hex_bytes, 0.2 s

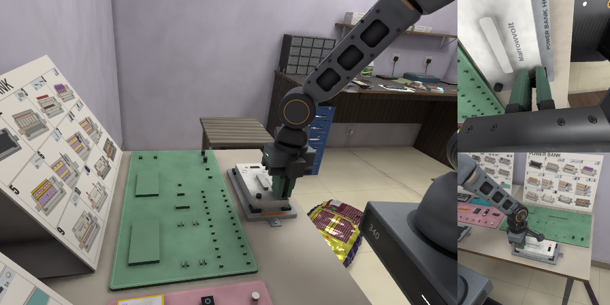R 150 339 529, 0 100 0, 97 0 23, 10. Base. Camera 1192, 4 44 90, 100 -9 0

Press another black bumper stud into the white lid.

80280282F800800800FEB800800800
